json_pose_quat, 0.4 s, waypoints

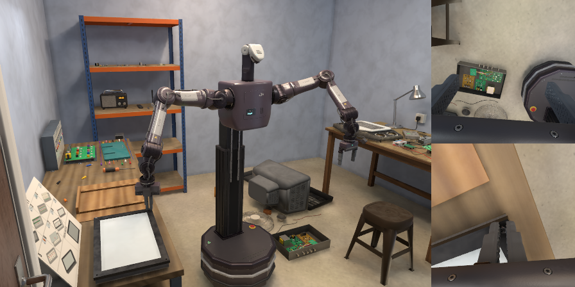R 215 -682 810, 0 0 -100, 48 88 0, 8. L 439 455 897, 0 0 -100, 0 -100 0, 110. Base. Camera 1491 -1095 1525, -82 50 -29, 52 85 0
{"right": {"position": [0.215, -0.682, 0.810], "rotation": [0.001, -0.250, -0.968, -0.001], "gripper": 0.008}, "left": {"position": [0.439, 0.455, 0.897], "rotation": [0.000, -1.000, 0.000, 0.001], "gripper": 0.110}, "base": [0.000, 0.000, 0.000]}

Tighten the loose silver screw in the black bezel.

{"right": {"rotation": [0.001, 0.004, -1.000, -0.001], "gripper": 0.023}}
